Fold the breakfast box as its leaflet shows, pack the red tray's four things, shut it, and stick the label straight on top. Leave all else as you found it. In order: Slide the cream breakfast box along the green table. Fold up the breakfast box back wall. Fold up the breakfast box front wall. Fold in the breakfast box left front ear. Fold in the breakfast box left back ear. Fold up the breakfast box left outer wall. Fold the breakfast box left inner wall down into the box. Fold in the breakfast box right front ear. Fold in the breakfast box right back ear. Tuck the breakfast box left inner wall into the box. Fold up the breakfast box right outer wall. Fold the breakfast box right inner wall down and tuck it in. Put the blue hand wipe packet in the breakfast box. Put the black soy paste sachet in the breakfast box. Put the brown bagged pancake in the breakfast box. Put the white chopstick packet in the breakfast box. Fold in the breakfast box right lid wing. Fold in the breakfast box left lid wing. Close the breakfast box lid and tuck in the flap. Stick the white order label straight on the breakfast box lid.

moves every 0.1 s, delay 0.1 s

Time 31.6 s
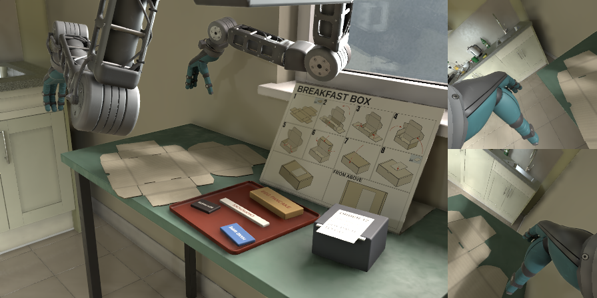C520 R479585632500600501434499575096t515488623i521606624m504606625r487607622e571551564 L398581543500600500566500425096t515512623i521394624m504394625r487393622e450553443

hold
Lt507496501i500497499m500499500
Lt537474501i501491496m500491499r500496499
Lt558443487i503475486m500478495r499487495
Lt550418467i505470479m500461483r497472485
Lt510412453i505472478m500465479r496469480
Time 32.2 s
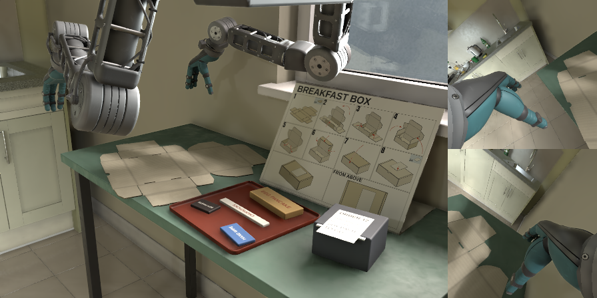C520 R479585632500600501434499575096t515488623i521606624m504606625r487607622e571551564 L398581543500600500566500425089t552488624i522385620m504383624r487388620e450553443

Lt485439464i503484485r496479484
Lm501491491r498489489
Lt488490495i500497496r499496495
Lt492495499
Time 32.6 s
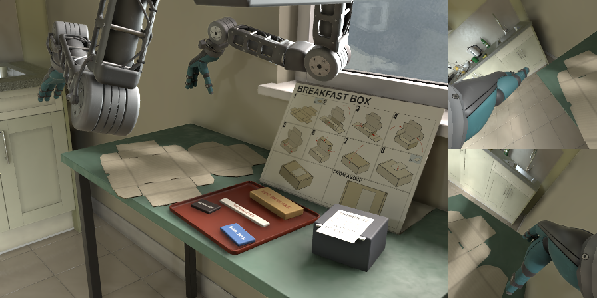C520 R479585632500600501434499575096t515488623i521606624m504606625r487607622e571551564 L398581543500600500566500425033t563401577i527358599m504348603r483357600e450553443

Rt507504501i500503499m500501500
Rt537527501i501509496m500509499r500504499 Li500500499
Rt558557487i503525486m500522495r499513495 Lt499499499
Rt550582467i505530479m500539482r497528485 Li500499499
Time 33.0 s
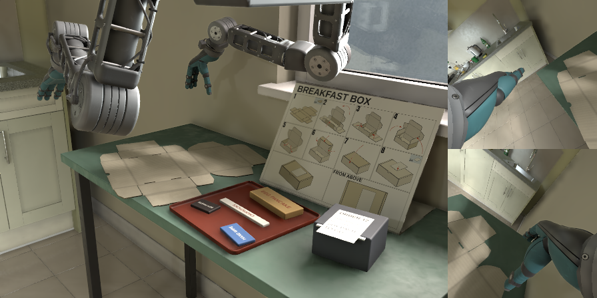C520 R479585632500600501434499575096t527495625i521609623m504609625r487608621e571551564 L398581543500600500566500425029t555397576i526360601m505347602r483355597e450553443

Rt510587453i505528478m500535479r496531480 Li501496495
Rt485561464i503516485r496521484
Rm501509492r498511489
Rt490510494i500503496
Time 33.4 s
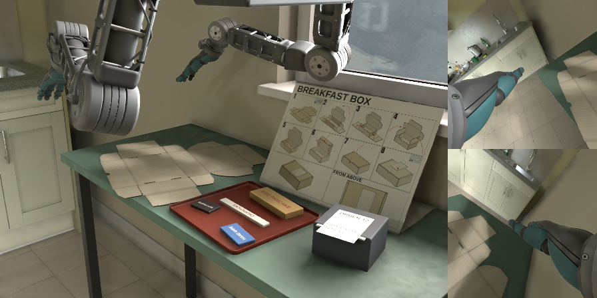C520 R479585632500600501434499575039t570591582i527641601m504650605r483640602e571551564 L398581543500600500566500425028t555396575i527359601m505347602r483355597e450553443

Rt492505499 Li500497496
R500497500 L500497500
R500490500i500500499e500491500 L500490500e500491500
R500482500t499501499e500482500 L500482500e500482500
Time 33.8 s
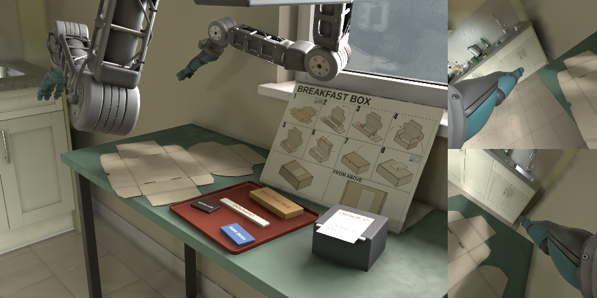C520 R479584632500600500434499575029t557603576i526641600m505653602r483645597e571551564 L398581543500600500566500425028t555396575i527359601m505347602r483355597e450553443

R500477501i500501499e500478500 L500476500e500478500
R500476500i500501499e500479501 L500476500e499479501
R500477500i501504495e500479501 L500477500e499479501
R500482500e500479499 L500482500e500479500
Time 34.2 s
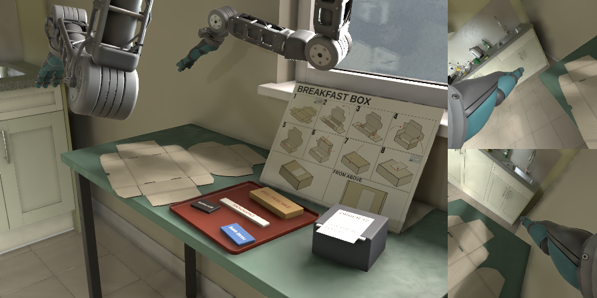C520 R479575632499600501434499575028t556604575i526640601m505653602r483645597e571543565 L398572543500600500566500425028t555396575i526359600m505347602r483355597e450545443

R500491500e500484498 L500491500e502484499
hold
hold
hold
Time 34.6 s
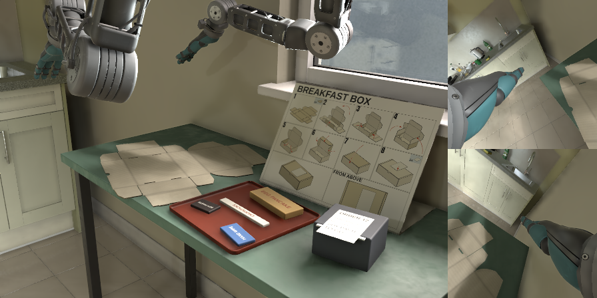C520 R479570632500600501434499575028t556604575i527641600m505653602r483645597e571536564 L398567543500600500566500425028t555396575i526359600m505347602r483355597e450538443

hold
R498500494500499500500 L502500498500502500500
R496501486500498500500 L506502495500505500500
R493503475500497500500 L511504489500509500500
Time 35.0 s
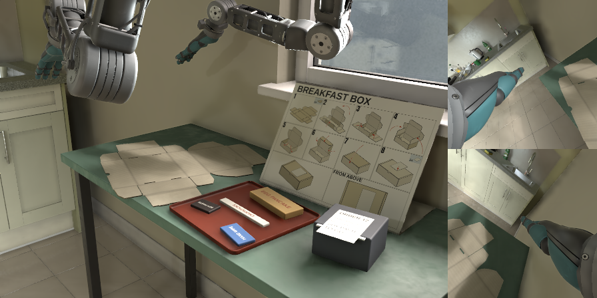C520 R479570630500600501433499574028t556604575i527641600m505653602r483645597e571537564 L399567542500600500564500423028t555396575i526359600m505347602r483355597e450538442

R491503467500495500500 L516506486500512500500
R489504460500494500500 L518508483500514500500
R488504457500494500500 L520508483500516500500
R487505455499494500500 L520508482500516500500
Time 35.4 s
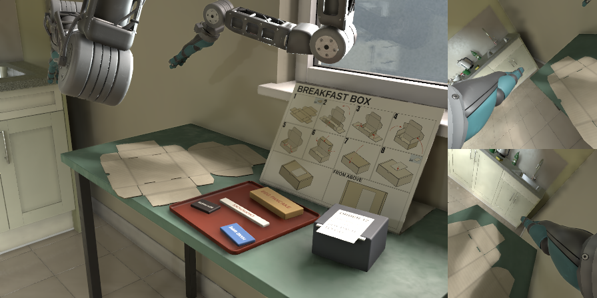C520 R475572615500600501428499570028t556604575i527641600m505653602r483645597e572538558 L406570536500600500548500413028t555396575i526359600m505347602r483355597e450536433

R487504456499493499500 L520508482500516500500
R488504459500494499500 L519507484500515499500
R489504463500495500500 L516506486500513499500
R492503472499496500500 L512505490500509500500
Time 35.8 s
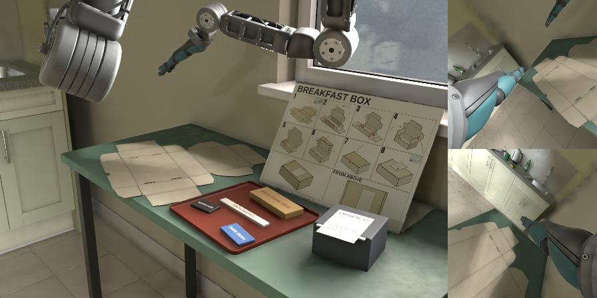C520 R469574595500600501422500562028t556604575i527641600m505653602r483645597e572540549 L415574528500600500525500403028t555396575i526359600m505347602r483355597e448530419

R495502482499497500500 L508503494500506500500
R498500493
R499500498
L500500501
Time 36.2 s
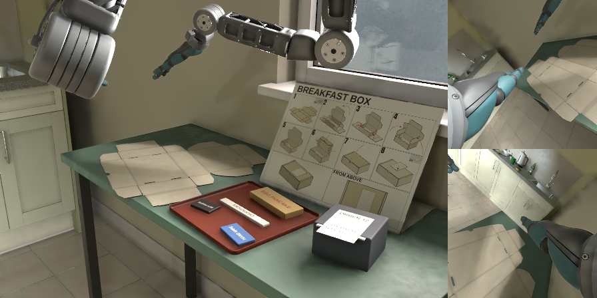C520 R468574590500600500420500560028t556604575i527641600m505653602r483645597e572541547 L417574526500600500520500402028t555396575i526359600m505347602r483355597e447528416

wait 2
B502500504
B507500510
B512500518
B516500526
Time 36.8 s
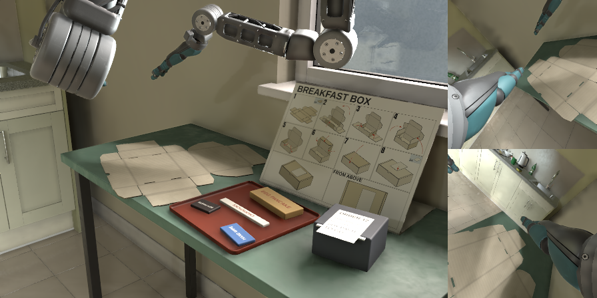C520 R466575590500600500419500559028t556604575i527641600m505653602r483645597e571541549 L416575526500600500521500402028t555396575i526359600m505347602r483355597e447529416

B521499533
B525498540
B529498547
B533497553
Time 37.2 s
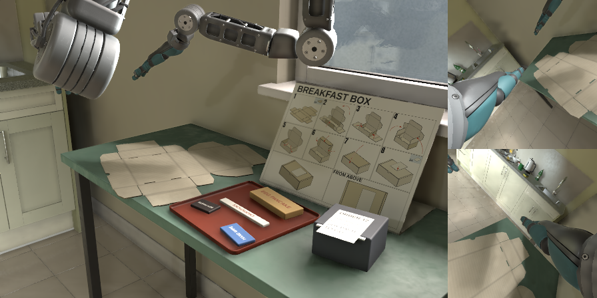C520 R451575591500600500414500551028t556604575i527641600m505653602r483645597e559541560 L407574522500600500530500405028t555396575i526359600m505347602r483355597e449529416

B536495558
B538493563
B540490568
B541488573
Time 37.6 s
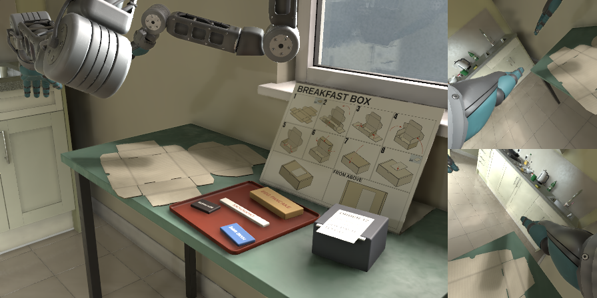C520 R424575589500600500406500535028t556604575i527641600m505653602r483645597e537541577 L394574514500600500546500411028t555396575i526359600m505347602r483355597e453528416

B542486576
B541483579
B540480581
B538479583
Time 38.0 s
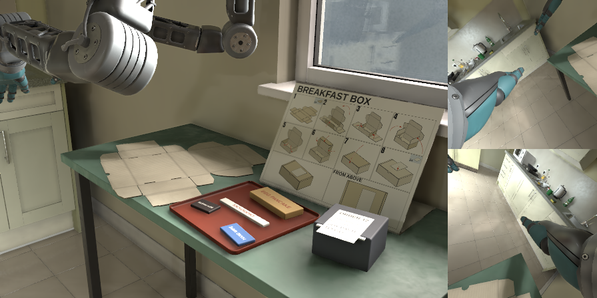C520 R395574582500600500401500513028t556604575i527641600m505653602r483645597e507541596 L382574502500600500565500424028t555396575i526359600m505347602r483355597e463528421

B536478584
L500500499 B532476584
R501500500 B528475583
B525476582
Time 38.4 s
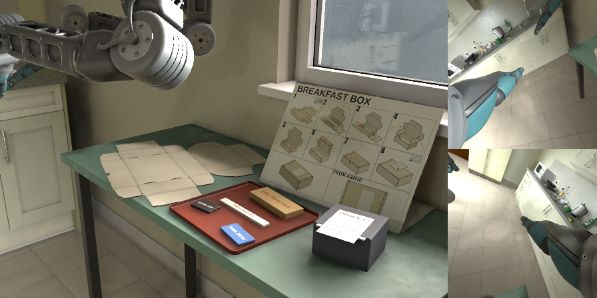C520 R370574569500600500401500488028t556604575i527641600m505653602r483645597e476541611 L378574488500600500582500443028t555396575i526359600m505347602r483355597e477528430

B522477580
B518479578
B514480574
B511482570
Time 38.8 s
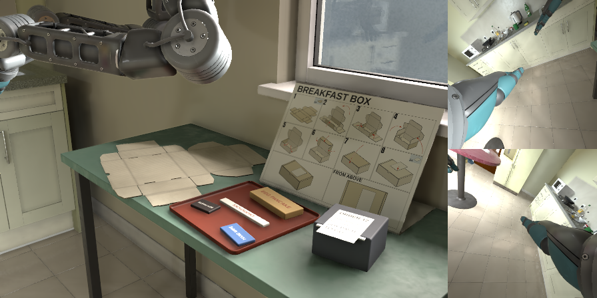C520 R356574551500600500407500464028t556604575i527641600m505653602r483645597e448541617 L384574475500600500594500465028t555396575i526359600m505347602r483355597e493528442

B509484566
B506487561
B504489556
B504491550
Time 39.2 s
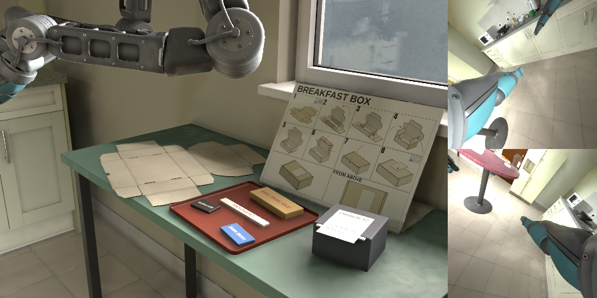C520 R352574534500600500416500446028t556604575i527641600m505653602r483645597e429541617 L394574464500600500599500484028t555396575i526359600m505347602r483355597e508528454

B503493543
B501495536
B501496529
B501497522
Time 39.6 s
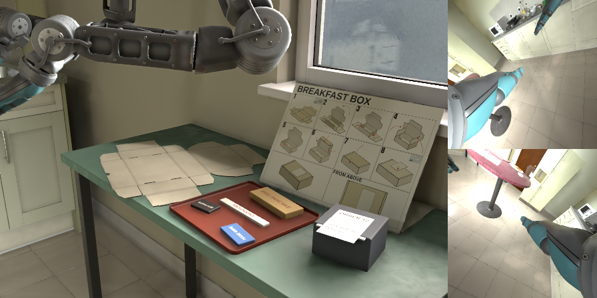C520 R353574521500600500424500435028t556604575i527641600m505653602r483645597e418541613 L405574457500600500600500498028t555396575i526359600m505347602r483355597e519528462

B500498514
B500499507
hold
hold
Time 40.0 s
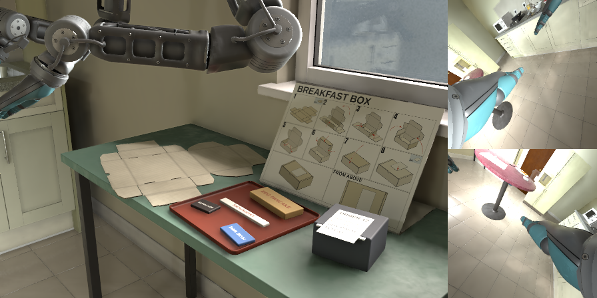C520 R355575516500600500427500432028t556604575i527641600m505653602r483645597e415541612 L409574455500600500600500502028t555396575i526359600m505347602r483355597e522528466

hold
hold
hold
R500501500 L500501500
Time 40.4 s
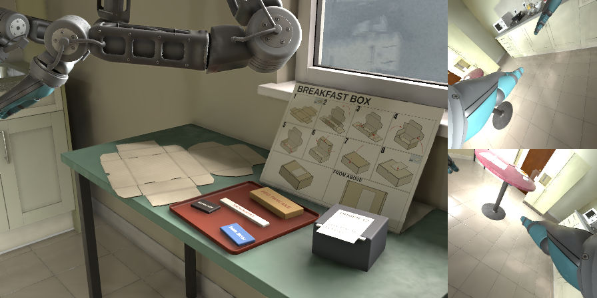C520 R354574516500600500427500432028t556604575i527641600m505653602r483645597e415541612 L409574455500600500600500502028t555396575i526359600m505347602r483355597e522528466

R500504500e500504500 L500504500e500504500
R500510500e500511500 L500511500e500511500
R500517500e500518500 L500517500e500518500
R500522500e500521500 L500522500e500521500
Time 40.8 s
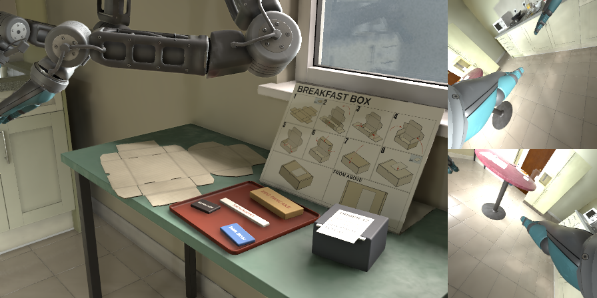C520 R354578516500600500427500432028t556604575i527641600m505653602r483645597e415543612 L409578455500600500600500502028t555396575i526359600m505347602r483355597e522531466

R500527500e501521500 L500526500e500522501
R500525500e501521500 L500525500e500521501
R500521500e500521500 L500521501e500521500
R500521500e500521500 L500521500e500521500
